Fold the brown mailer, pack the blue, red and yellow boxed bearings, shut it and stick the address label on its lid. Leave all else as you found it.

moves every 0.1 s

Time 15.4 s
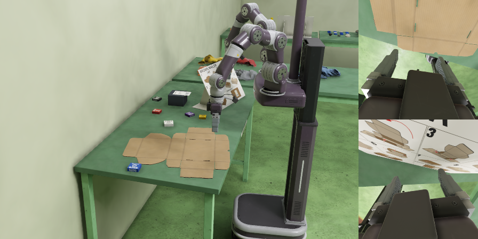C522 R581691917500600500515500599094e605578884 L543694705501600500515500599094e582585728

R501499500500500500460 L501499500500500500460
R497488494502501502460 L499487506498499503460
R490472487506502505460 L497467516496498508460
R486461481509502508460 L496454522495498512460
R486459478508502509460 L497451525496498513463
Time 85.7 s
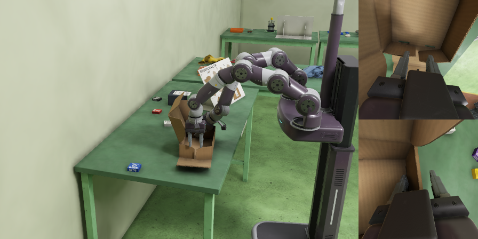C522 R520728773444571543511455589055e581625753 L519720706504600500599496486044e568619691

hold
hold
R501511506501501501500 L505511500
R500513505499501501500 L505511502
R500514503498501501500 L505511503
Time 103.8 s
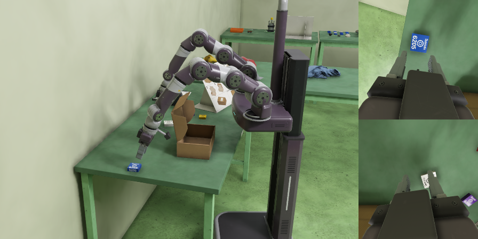C522 R467713809476597501504500600045e525603803 L451718680467594507519500598054e519614685

B527489506
B516493504
hold
hold
R504500521500503500520 L505497499500500501518 B500500500
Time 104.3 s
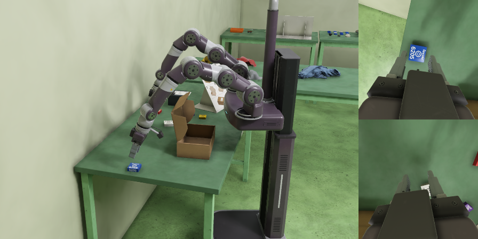C522 R458712810476597500502500600045e517603805 L444718681467594506518500598054e512614687

R503504544500506499500 L505497499
R501507554499507498500
R501506554500507498500
R504504553500508498500
R505503551500508499500
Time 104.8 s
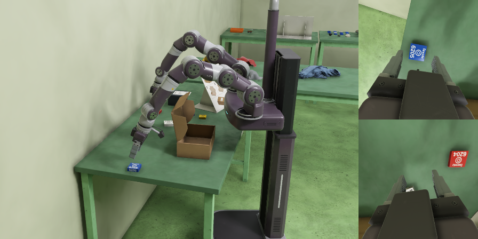C522 R460715837480598502515501599065e516608820 L445717681466594506518500598072e513613687

R504504552501508499500
R504505552501507498500
R503504552500507498500
R503504549500507499500
R503502530
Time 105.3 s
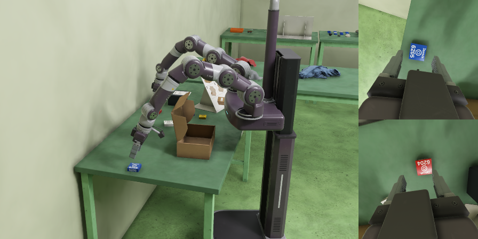C522 R461718864483599504528501596065e518618835 L446717681466594506518500598072e513613687

R502499510501502500500
R501498500
hold
hold
hold
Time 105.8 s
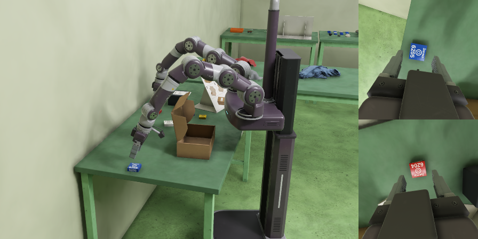C522 R461718867483599505530500595065e518619836 L446717681466594506518500598072e513613687

hold
R501498499 L502498500
hold
L501499500
hold
hold
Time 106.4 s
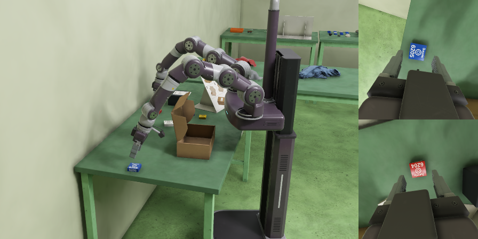C522 R461718867483598505530500595065e518619836 L446717681466594506518500598072e513613687

L501511500
L500522500
L500526500
L500525500
L501522500
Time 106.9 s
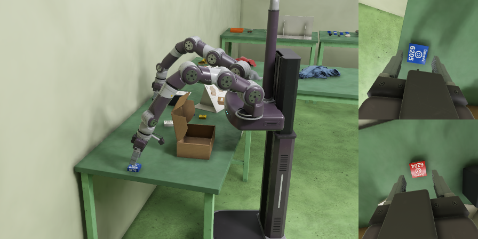C522 R461718867483598505530500595065e518619836 L445728681467594506518500598072e509621686

L501518500
L501513500
L502508499
L501503499
hold
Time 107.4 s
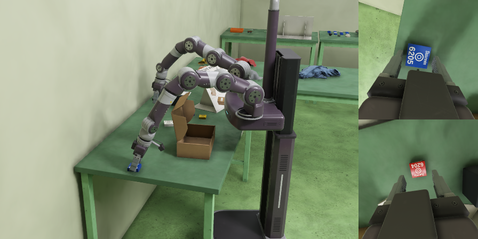C522 R461718867483598505530500595065e518619836 L445734681467594506518500598072e508626686

hold
L501498500500500501497
hold
L501499499500500500497
hold
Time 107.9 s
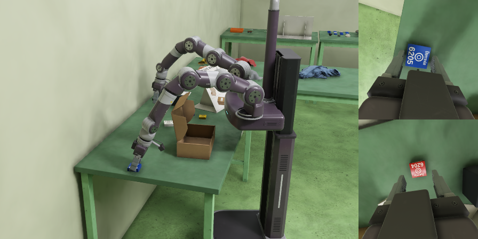C522 R461718867483598505530500595065e518619836 L445734682466594506518500598066e508626686

L501499499500500500497
L501499500
L501499500500500500497
hold
L501499499500500500497
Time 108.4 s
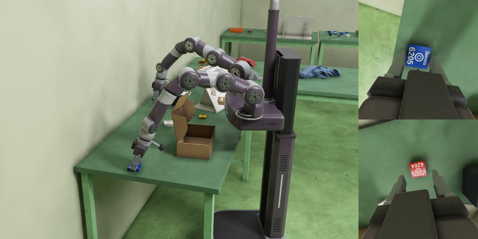C522 R461718867483598505530500595065e518619836 L445734681466594506518500598060e508626686

hold
L502500500500500500497
L502500500
L502500500500500500497
hold
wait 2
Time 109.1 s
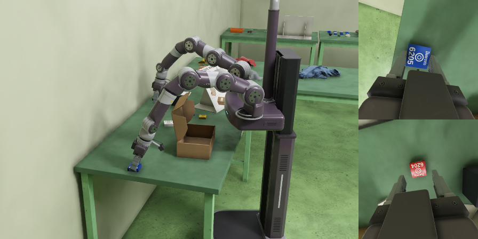C522 R461718867483598505530500595065e518619836 L445734681466594506518500598055e508626686

R501510499500500500504 L501491500
R500521499 L501480500
R500526499 L500467499
R500525499 L502463499
R500522499 L502474500
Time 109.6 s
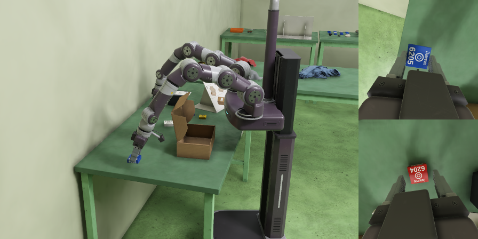C522 R461730867484599505530500595069e516627837 L445721681466594506518501598055e511617687

R500518500
R501512499
R501507499 L500499499
hold
R502500500
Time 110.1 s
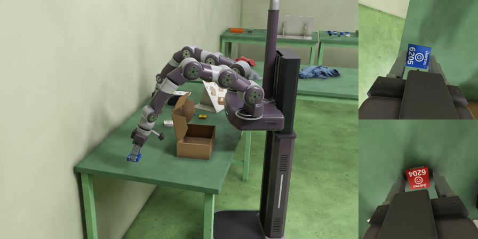C522 R460735867484599505530500596069e514632838 L445721682466594506518500598055e512616687

hold
R501499499500500500497
hold
hold
R501499500500500501497
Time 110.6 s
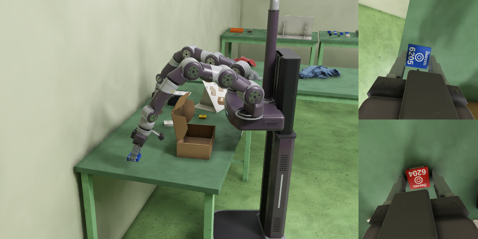C522 R460735867484599505530500596063e514632838 L445721682466594506518500598055e512616687

hold
R501499500500500500497
R501498499
R501498499500500500497
hold
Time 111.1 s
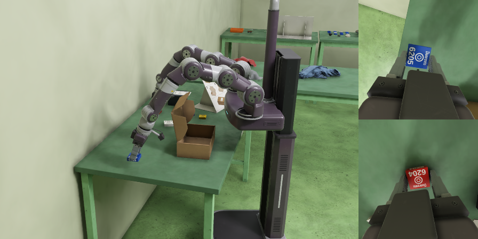C522 R460735867483598505530500596057e515632838 L445721682466594506518500598055e512616687

R501499500500500500497
hold
R501499499501500500497
hold
R502499499500500500497
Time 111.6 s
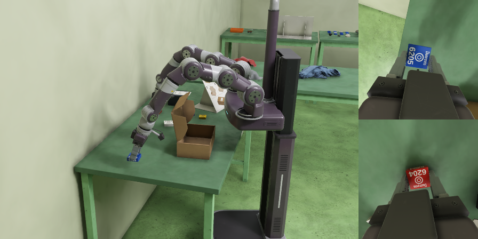C522 R460735867483598506530500596049e514632837 L445721682466594506518500598055e512616687

hold
R501499500500500500497
hold
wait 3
R501490500
R501480500
